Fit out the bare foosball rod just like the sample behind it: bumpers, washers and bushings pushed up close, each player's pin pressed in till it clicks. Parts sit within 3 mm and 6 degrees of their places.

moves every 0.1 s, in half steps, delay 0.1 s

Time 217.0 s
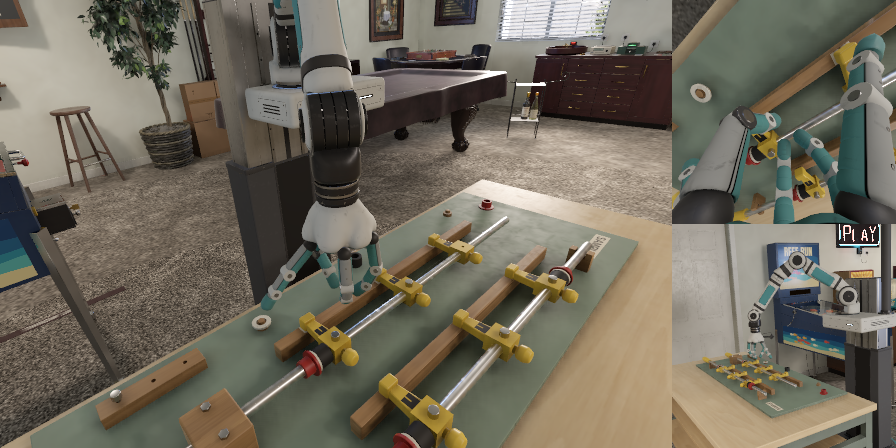C528 R495587363501600501567500426024t500480646i605466636m512516647r488516647l387463629e485449430

R396502455m499500500
R396506455
R396508455
R396508457
R396508457
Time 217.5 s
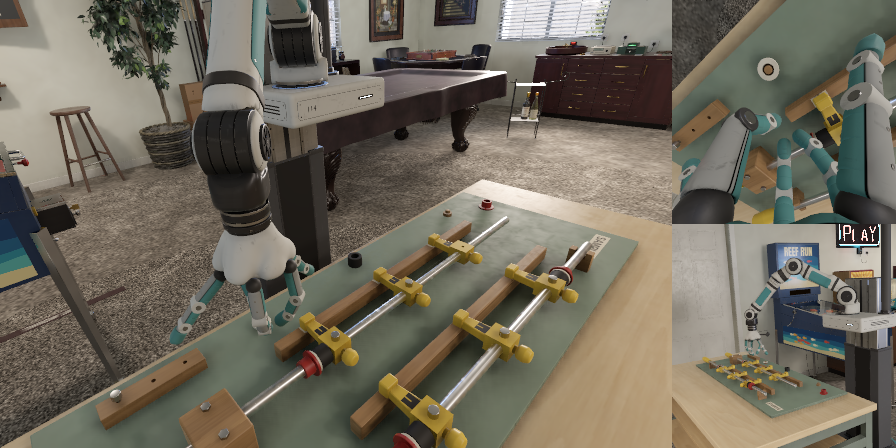C528 R467588350501600501567500426022t500481647i605466636m511515647r489516647l387463629e471457424

R398508457
R398508455
R400508457
R402508459
R412506462
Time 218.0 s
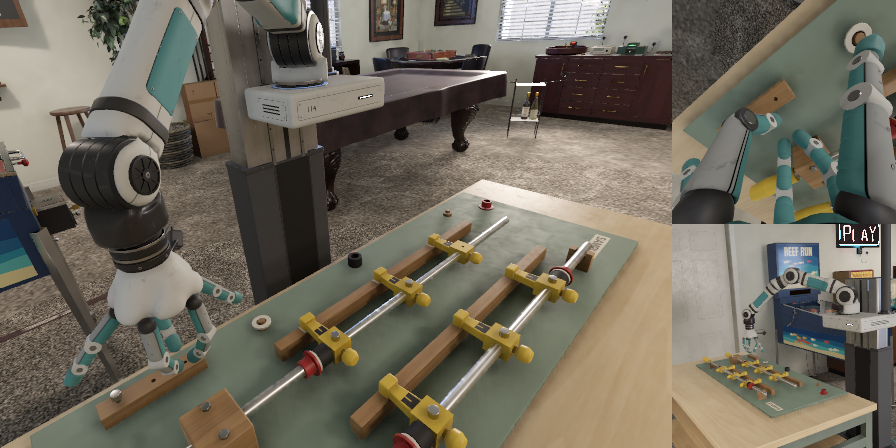C528 R440591337501600501567500426022t500481647i605466636m511516647r489516647l387463629e457471419

R425504469
R443504477
R461502484
R476500491
hold
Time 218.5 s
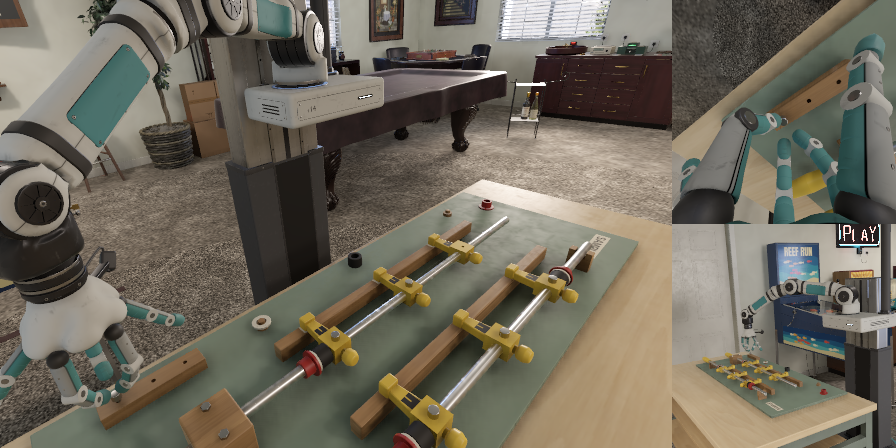C528 R421593329501600501567500426022t500481647i605466636m511516647r489516647l387463629e449487417

hold
hold
hold
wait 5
R502496504
hold
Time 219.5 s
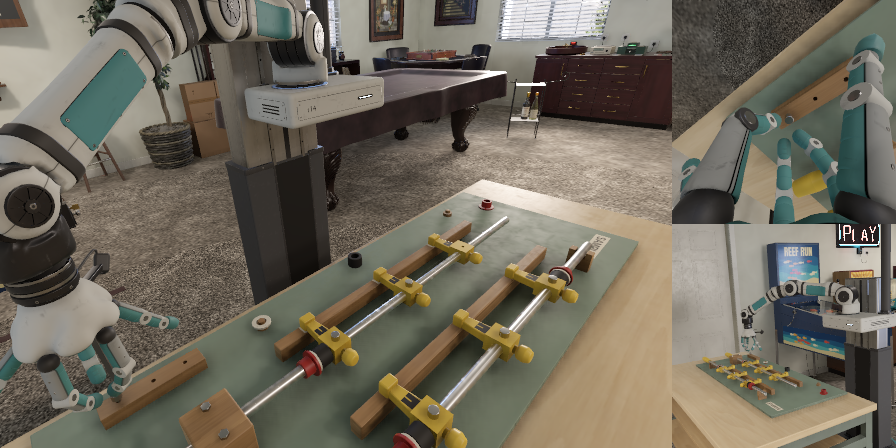C528 R420593329500600500567500426022t500481647i605466636m511516647r489516647l387463629e448488417

hold
hold
R502500504
R506506506
R506510508
